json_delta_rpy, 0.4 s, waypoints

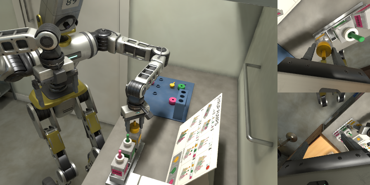R 364 -175 404, 0 0 -100, 0 100 0, 110. L 440 100 143, 0 0 -100, -27 -96 0, 52. Base. Camera 1006 -431 920, -58 55 -60, 67 74 5

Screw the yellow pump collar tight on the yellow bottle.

{"right": {"position": {"x": -0.1, "y": 0.1, "z": 0.1}}, "left": {"position": {"x": -0.1, "y": 0.0, "z": 0.1}, "rotation": {"roll": -0.1, "pitch": 0.0, "yaw": 47.1}}}
